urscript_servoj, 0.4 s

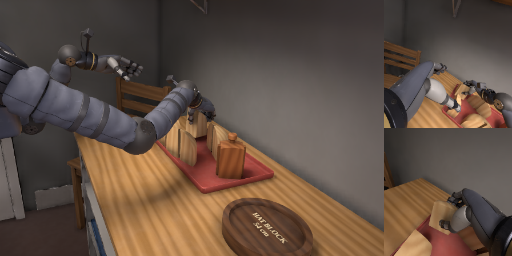R joints 56 12 -45 63 37 -48 36, 747 -26 92, 16 40 -90, 98 6 20, 44, tips 16 18 124, 21 77 125, 4 76 125, -12 73 122, -28 73 109. L joints 24 14 -22 136 -1 -83 88, 542 99 265, 61 -63 -48, -77 -63 -14, 96, tips 15 12 123, 21 -106 124, 4 -106 125, -13 -107 122, -28 -104 102. Torso joints 644. Base. Camera -3 -946 502, 58 73 -35, 79 -61 4
servoj([0.9821, 0.2045, -0.7924, 1.0938, 0.6441, -0.8438, 0.6320]) # right
rq_move(138) # right
set_thumb([0.016, 0.018, 0.124]) # right
set_index([0.021, 0.077, 0.125]) # right
set_middle([0.004, 0.076, 0.125]) # right
set_ring([-0.012, 0.073, 0.122]) # right
set_little([-0.028, 0.073, 0.109]) # right
servoj([0.4266, 0.2470, -0.3878, 2.3700, -0.0162, -1.4558, 1.5300]) # left
rq_move(0) # left
set_thumb([0.015, 0.012, 0.123]) # left
set_index([0.021, -0.106, 0.124]) # left
set_middle([0.004, -0.106, 0.125]) # left
set_ring([-0.013, -0.107, 0.122]) # left
set_little([-0.028, -0.104, 0.102]) # left
set_torso([0.644])
set_base([0.000, 0.000, 0.0000])

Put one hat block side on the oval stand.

servoj([1.0603, 0.3000, -0.7421, 1.2661, 0.7089, -1.0389, 0.6596]) # right
rq_move(177) # right
set_thumb([0.017, 0.054, 0.112]) # right
set_index([0.020, 0.056, 0.120]) # right
set_middle([0.004, 0.065, 0.122]) # right
set_ring([-0.012, 0.068, 0.121]) # right
servoj([0.4262, 0.2467, -0.3890, 2.3707, -0.0179, -1.4562, 1.5302]) # left
set_base([0.000, 0.000, -0.0001])
